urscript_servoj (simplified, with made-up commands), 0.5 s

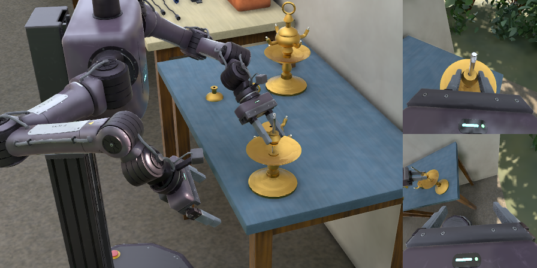R joints 92 134 -77 117 -71 36 -104, 294 -492 1064, 57 37 -73, 24 -93 -28, 110. L joints 48 30 -61 113 -45 -38 -103, 487 -94 955, 48 -63 -62, -80 -61 0, 39. Torso joints 716. Base. Camera 307 -1537 1910, -1 84 -54, 100 -1 -4
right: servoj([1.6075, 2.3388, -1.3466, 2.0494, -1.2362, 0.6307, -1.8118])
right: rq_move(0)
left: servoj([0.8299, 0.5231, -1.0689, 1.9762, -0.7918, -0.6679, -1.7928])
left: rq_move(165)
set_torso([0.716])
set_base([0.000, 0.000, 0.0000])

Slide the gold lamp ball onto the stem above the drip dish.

right: servoj([1.6073, 2.3381, -1.3474, 2.0488, -1.2357, 0.6302, -1.8118])
left: servoj([0.7791, 0.5406, -1.1271, 1.9376, -0.6518, -0.6522, -1.9124])
left: rq_move(125)
set_base([0.000, 0.000, -0.0002])
